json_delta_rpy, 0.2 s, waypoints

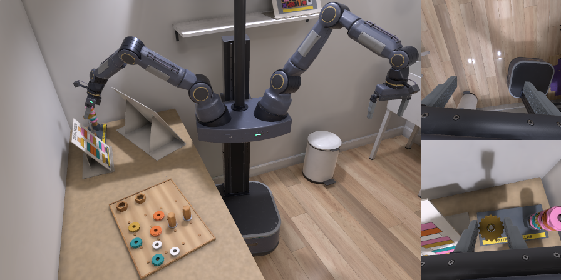R -75 -798 985, 6 -50 -87, -99 -12 0, 42. L 387 497 1120, 0 0 -100, 0 -100 0, 110. Base. Camera 1331 -228 1730, -82 4 -57, 8 100 -5

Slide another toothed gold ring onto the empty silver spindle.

{"right": {"position": {"x": 0.1, "y": 0.4, "z": -37.6}, "rotation": {"roll": -0.1, "pitch": 0.0, "yaw": 0.0}, "grip": 0.29}, "left": {"position": {"x": 0.1, "y": -0.1, "z": 0.0}}}
